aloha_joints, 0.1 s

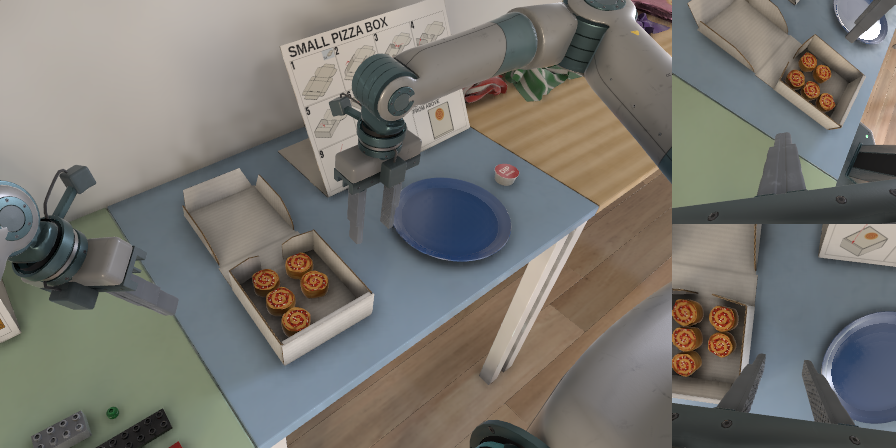R joints 100 23 -95 110 98 -85 84, 528 -41 826, 0 1 -100, 4 -100 -1, 55. L joints 81 68 -69 112 111 -82 1, 527 305 863, 2 -47 -88, -68 -65 34, 0. Torso joints 523. Base. Camera 71 332 1421, 59 -39 -71, -54 -84 1
[1.415, 1.192, -1.213, 1.954, 1.934, -1.432, 0.025, 0.00, 1.749, 0.405, -1.661, 1.925, 1.717, -1.486, 1.463, 0.43, 0.523, 0.000, 0.000, 0.000]

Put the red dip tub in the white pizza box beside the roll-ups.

[1.415, 1.193, -1.213, 1.954, 1.934, -1.433, 0.025, 0.00, 1.742, 0.552, -1.667, 1.983, 1.705, -1.504, 1.376, 0.43, 0.523, 0.000, 0.000, 0.000]
